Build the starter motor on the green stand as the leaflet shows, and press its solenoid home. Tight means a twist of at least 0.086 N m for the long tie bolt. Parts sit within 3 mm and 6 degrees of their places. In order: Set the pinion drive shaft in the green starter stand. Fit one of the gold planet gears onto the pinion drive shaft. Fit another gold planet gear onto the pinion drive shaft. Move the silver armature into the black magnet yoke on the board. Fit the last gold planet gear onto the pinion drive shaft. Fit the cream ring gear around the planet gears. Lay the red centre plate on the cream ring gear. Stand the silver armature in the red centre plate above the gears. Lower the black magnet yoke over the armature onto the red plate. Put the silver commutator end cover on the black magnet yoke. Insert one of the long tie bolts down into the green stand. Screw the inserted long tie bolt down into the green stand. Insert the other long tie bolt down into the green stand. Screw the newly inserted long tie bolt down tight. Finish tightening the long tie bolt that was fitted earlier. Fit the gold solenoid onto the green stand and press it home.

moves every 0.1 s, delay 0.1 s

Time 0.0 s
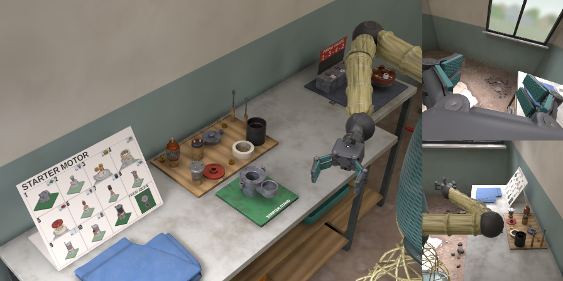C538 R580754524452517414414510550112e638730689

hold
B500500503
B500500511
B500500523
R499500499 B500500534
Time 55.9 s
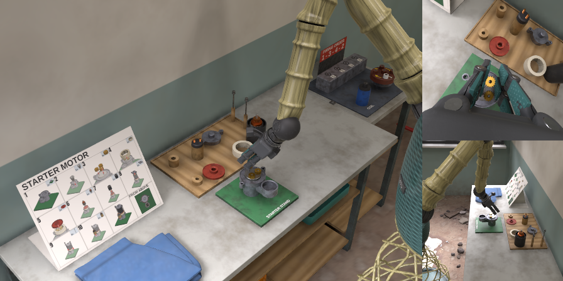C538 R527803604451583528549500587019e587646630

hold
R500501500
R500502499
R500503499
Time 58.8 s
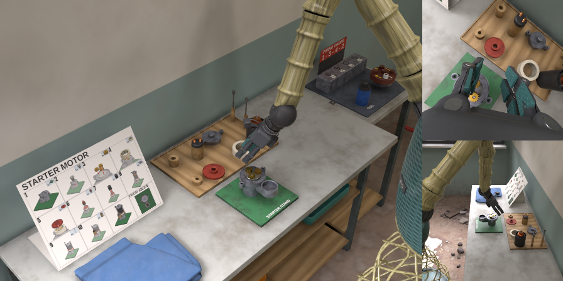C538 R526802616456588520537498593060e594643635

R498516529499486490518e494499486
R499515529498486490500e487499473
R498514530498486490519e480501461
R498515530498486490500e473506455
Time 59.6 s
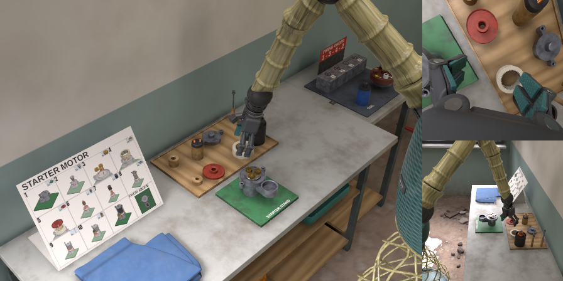C538 R524816642480598500493498600102e577651610

R498516532499489492500
R498514527500493495500
R499510519
R500505509
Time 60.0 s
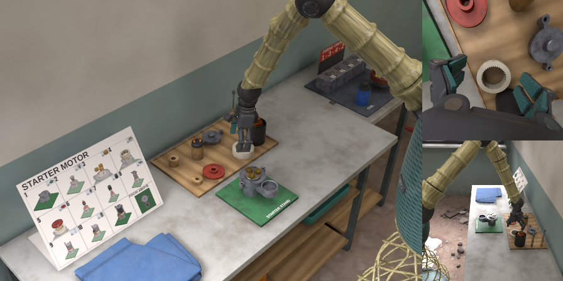C538 R523822654488599498482500598102e570659613

hold
hold
hold
hold
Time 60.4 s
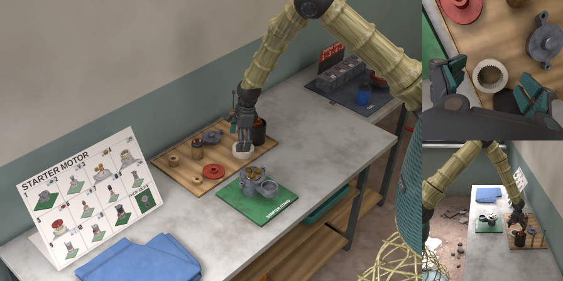C538 R523822655488599498482500598102e570660613

R501505500
R500511499
R500517499
R500519500
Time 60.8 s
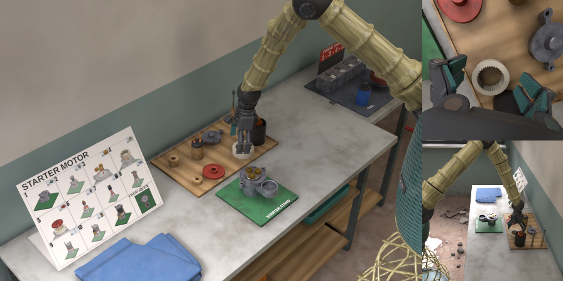C538 R523827655488599498482500598102e568662616

R500516500
R501511500
R501505499
R500501499
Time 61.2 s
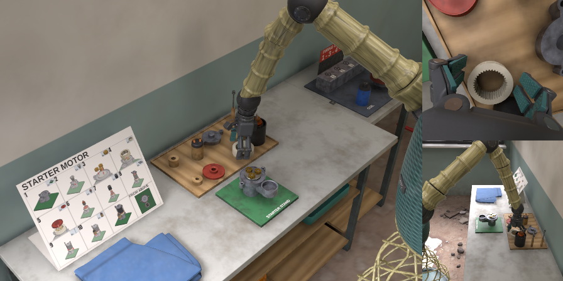C538 R523832655488599498482500598102e566666619

hold
R500499500500500500472
hold
hold
hold
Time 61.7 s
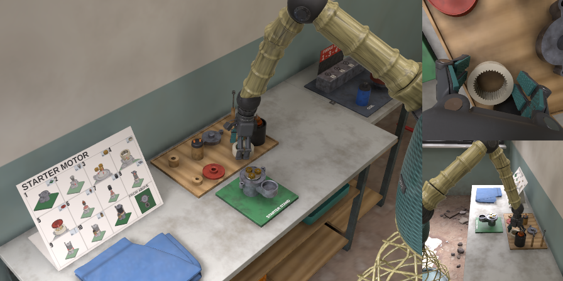C538 R523832655488599498482500598083e566666619

R500500499
hold
hold
R500492499
R500482498
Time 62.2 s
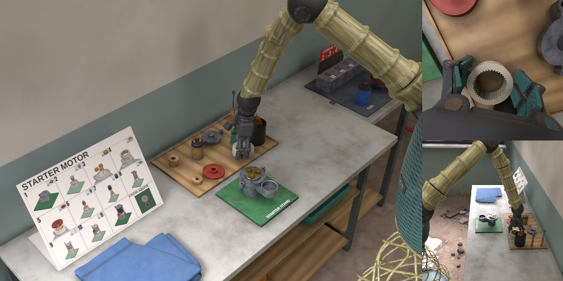C538 R523832655488599498482500598083e567665618

R501470492
R502463483
R502463472500501500500
R503470462
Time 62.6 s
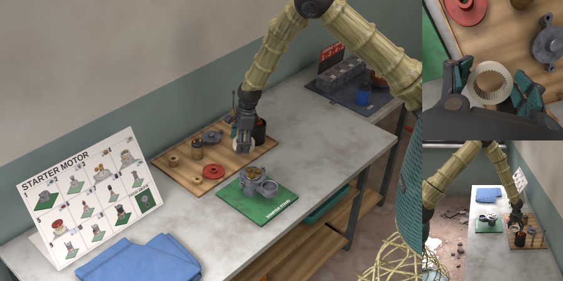C538 R523819650488599498482500598083e572654606

R503476456500501499500
R503479454
R503480453500501500500
R503480453
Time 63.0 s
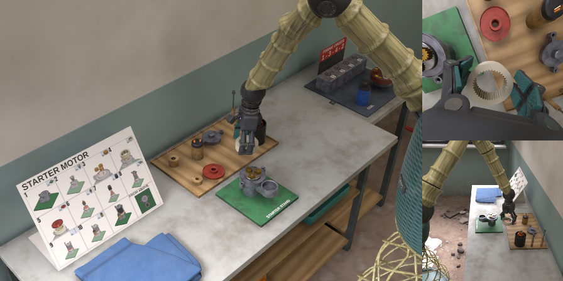C538 R525808630488599499484499599083e578647586

R503481453499501500500
R503483453
R503492454500501499500e515492469
R503500459e509495483
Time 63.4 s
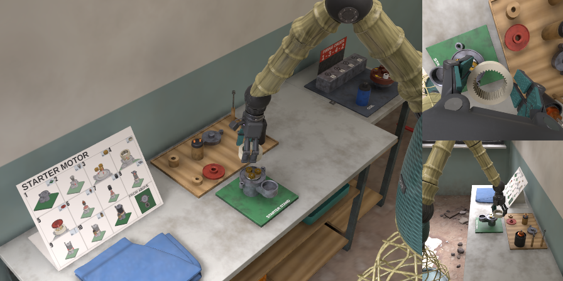C538 R527801609488599499486499599083e586642568

R502509474e501500496
R501514488e494505505
R500511496e494504507
Re497501504
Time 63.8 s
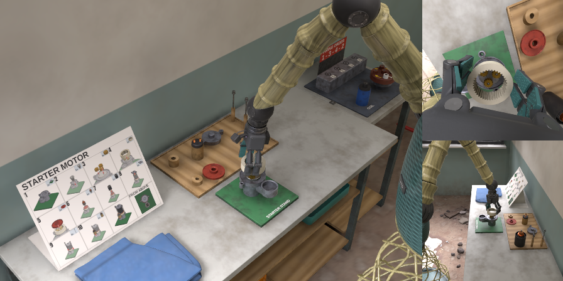C538 R528805599489599499486499599083e585643567

hold
hold
hold
R500501501
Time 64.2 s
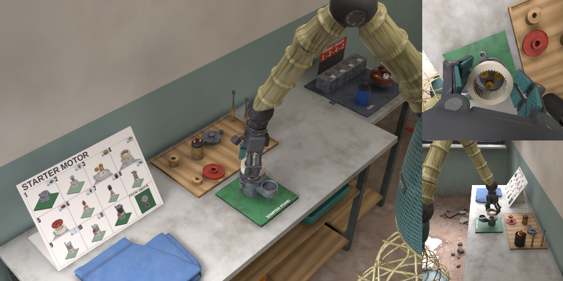C538 R528805599488599499486499599083e585643567

R501501500
R501502500
R501504500
R500505500
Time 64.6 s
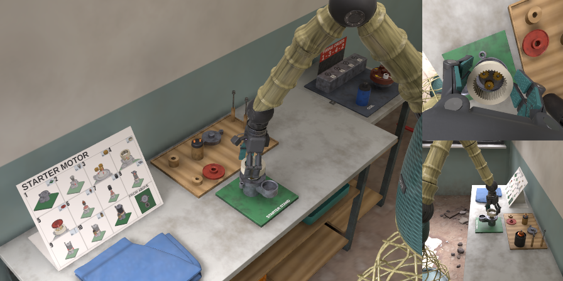C538 R528806599488599499486499599083e584644568

R500505500
R500504500
R501504500
R501505500
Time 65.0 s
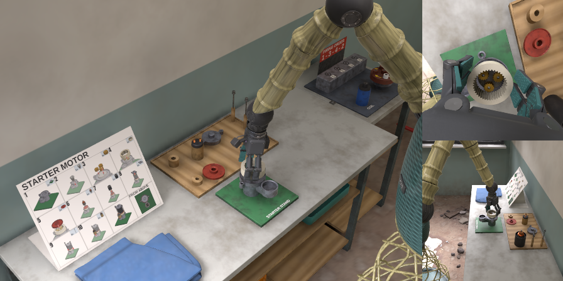C538 R528808599488599499486499599083e583645570

R500505500
R500504499
R500504499
R500504500
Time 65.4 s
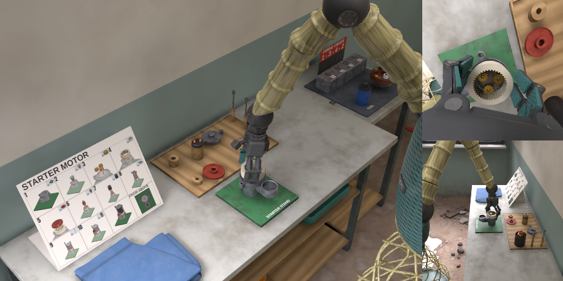C538 R528810599488599499486499599083e581646571

R500505500
R500505499
R500504499
hold
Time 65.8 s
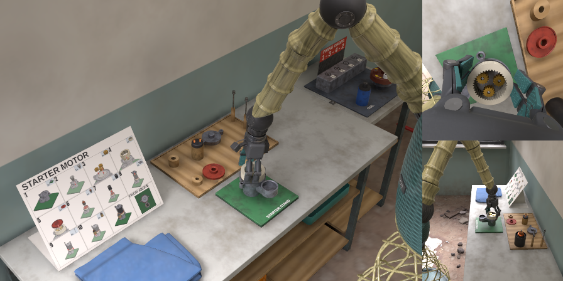C538 R528813599488599499486499599083e580647572

hold
R501501499500500501510
R501501499500500501509
hold
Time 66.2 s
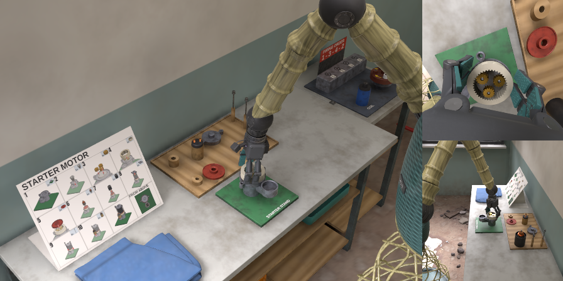C538 R528813599488599499486499599089e580647574

hold
hold
hold
R500491501
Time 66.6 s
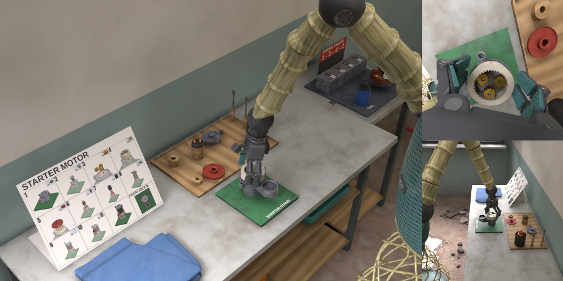C538 R528813599488599499486499599092e580647574

R499481501500501500497
R497470502
R492464505500501502486
R480475516500503507500
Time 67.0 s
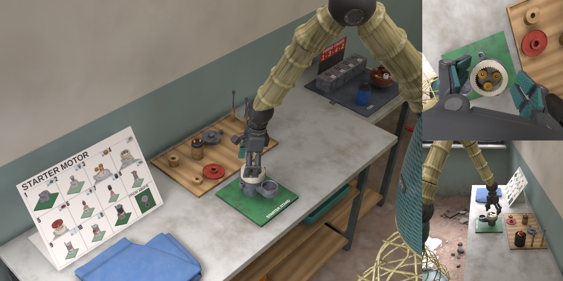C538 R526801601486599499488499599078e587641567

R469492527499504511484
R463507533499505512500
R463514532499505513486e488509572
R470514524500505511500e491512572
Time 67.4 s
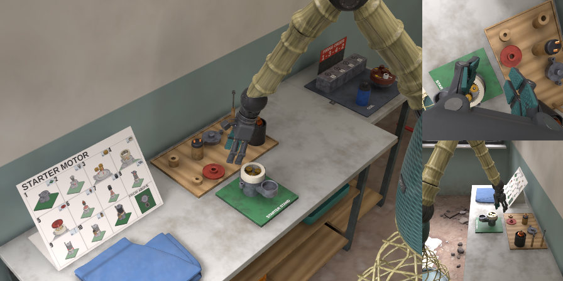C538 R511802613469595499495500600051e584642591

R477512519500504509500e497513578
R480512517500503508500e501517584
R481517517500503508500e503525587
R480522516500503508500e501534584
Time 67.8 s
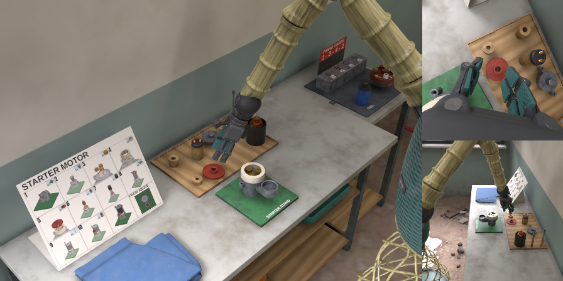C538 R502808621458591501500499600050e582649623

R480524515500503508500e499539573
R488523510
R494518504
R498509500500500501500
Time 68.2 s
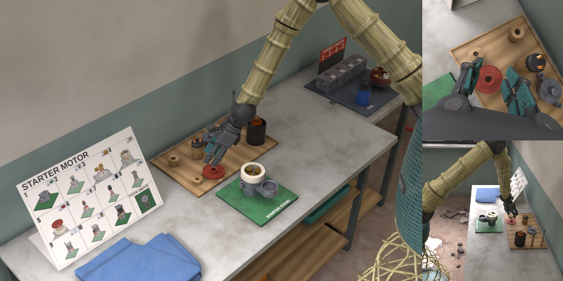C538 R495818626452588502503500600050e580662643

R500502499
hold
hold
R500506499
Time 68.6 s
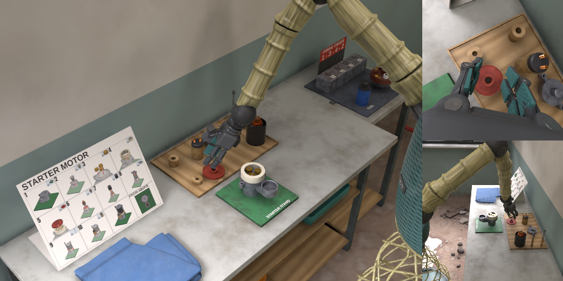C538 R495818626452588502503500600050e580663645

R500511499
R500517500
R500518500
R500516499
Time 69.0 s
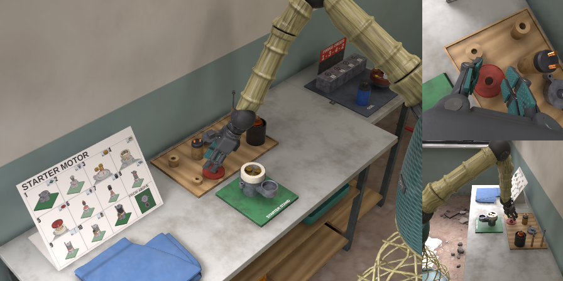C538 R495825626452588502503500600050e578670650

R500510500
R501505500
hold
hold
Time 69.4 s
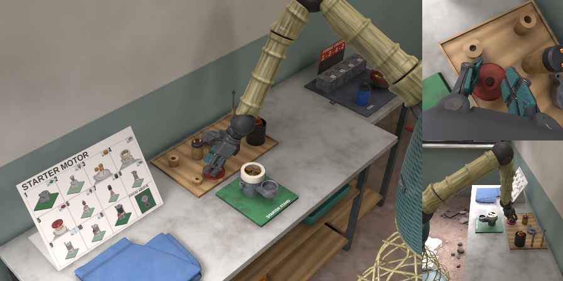C538 R495828626452588502503500600050e577673652

R500500499500500500472
hold
hold
hold
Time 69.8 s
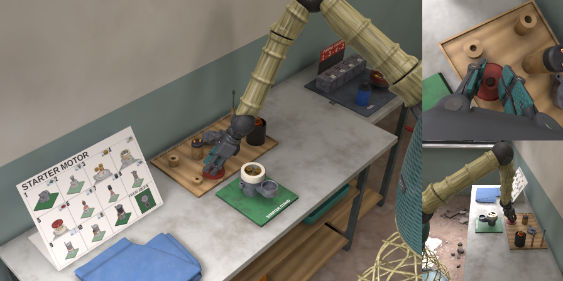C538 R495828626452588502503500600030e577673652

hold
hold
R500490499
R501480499
R505467497
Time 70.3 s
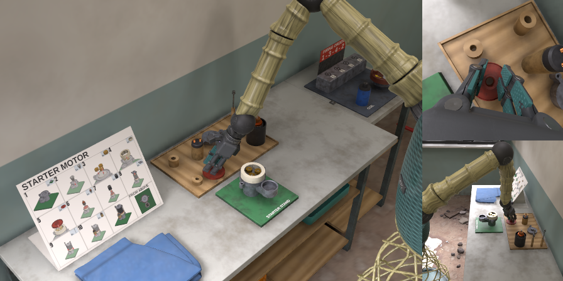C538 R495825626452587502503500600030e578669650

R509457493e516458471
R516454487500501500500e520454466
R523457482500502500500e524457469
R530465477e525464476
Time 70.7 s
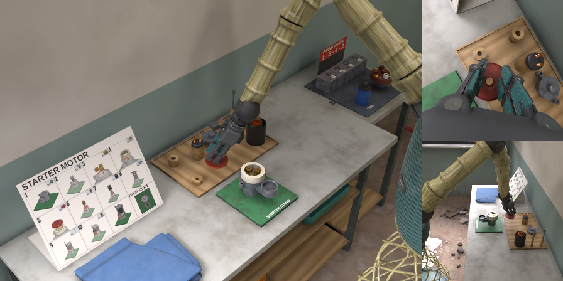C538 R501808622451587502504500600030e588651639

R535473473501501499500e525470482
R538479470501502499500e523477489
R539485469e520481493
R539493470e514490500
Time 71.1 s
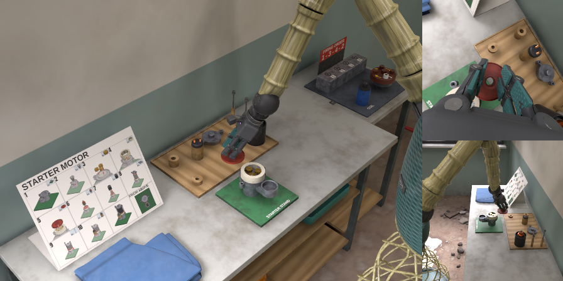C538 R516796610451587504507499600030e598640635

R536502473e506500507
R523511482499501499500
R510516491
R503512496500500500500
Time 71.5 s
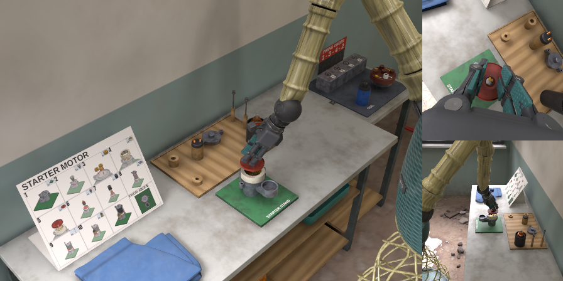C538 R529798601452588504508499600030e598643639

hold
hold
hold
R500500500
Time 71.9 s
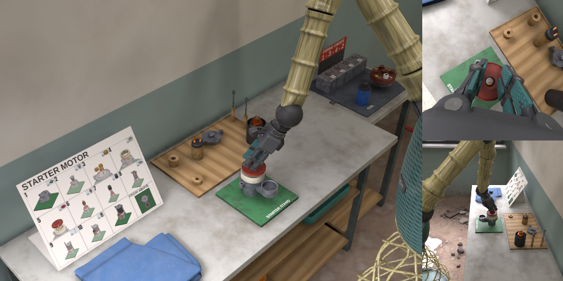C538 R530800600452587504507499600030e597644641

R499501501
R499502500
R500503500
R500503500
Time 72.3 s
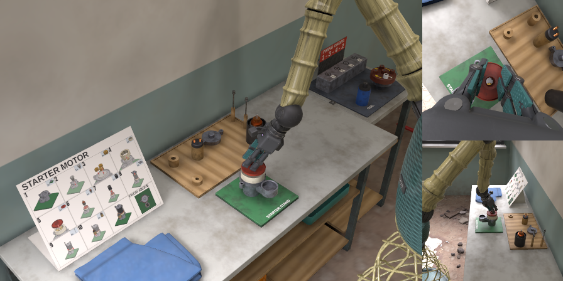C538 R529801600452588504507499600030e596645641

R500503500
R500503499
R500504499
R500504500
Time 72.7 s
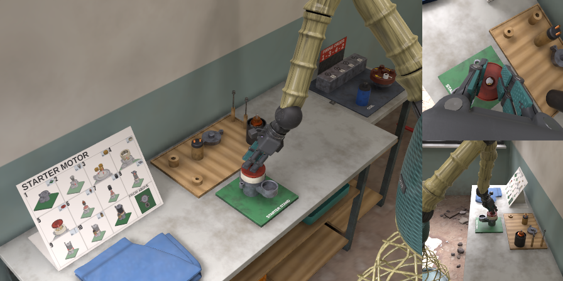C538 R529802600452588504508499600030e595647642

hold
hold
R500500500
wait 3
R500500499500500500510
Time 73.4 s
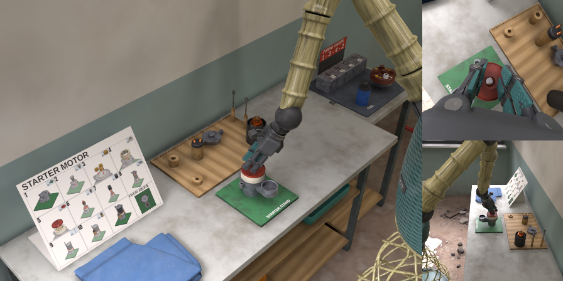C538 R529803600452588504507499600030e595647643

R500500499500500500509
hold
hold
hold
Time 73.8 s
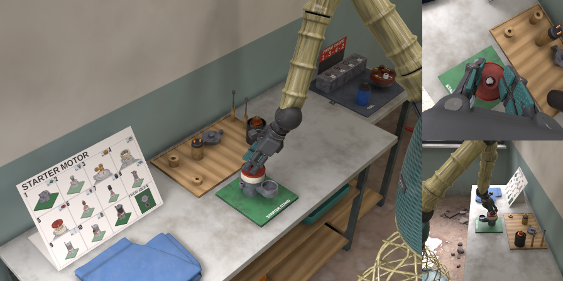C538 R529803600452588504507500600040e595647642

R500500500
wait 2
R500493500
R500484502
R502474509500501500500
R503470519500503500500
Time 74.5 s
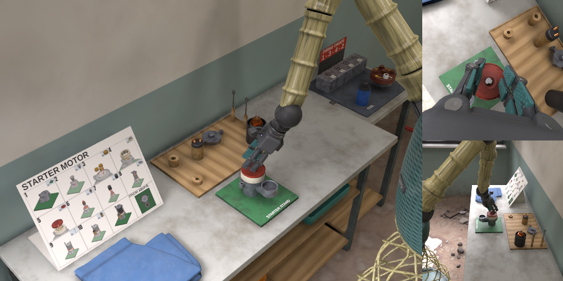C538 R529798601452588504508500600040e601641640

R505480533500507500500
R506495545500511499503e517492505
R506503551500513499500e512498510
R506503552500514499500e511500512
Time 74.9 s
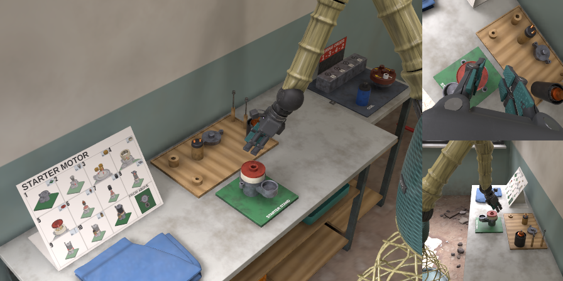C538 R531792617453588509520500598043e610636642

R507502551500514499500e509500511
R507502551500514499500e508500509
R506503551500514499500e506501507
R506504552501514499500e503501504
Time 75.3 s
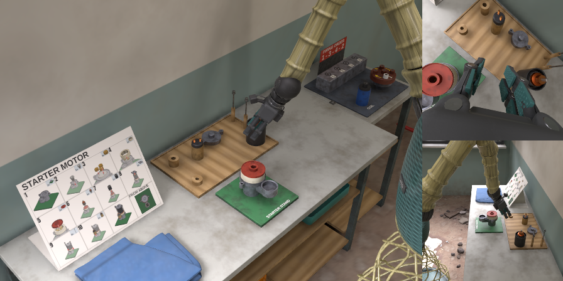C538 R534793640457589518540501592043e614636647

R507503551501514499503e501501502
R507502550500514500500e499501501
R506502548500511500500e498501501
R506503545501508499500e497503502
